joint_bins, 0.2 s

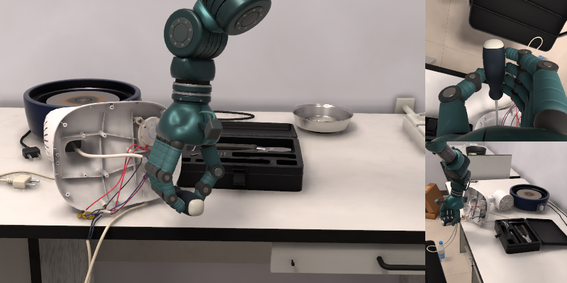R joints -44 40 99 -14 45 -59, 378 438 91, -19 6 -98, -38 92 13, 24, tips 0 -24 145, 35 19 146, 12 19 146, -12 18 146, -35 15 146. Camera -571 403 510, 94 -1 -33, 0 -100 2

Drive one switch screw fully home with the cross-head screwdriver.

138 128 134 109 116 130 19 128 128 128 128 128 128 128 128 128 128 128 128 128 128 128
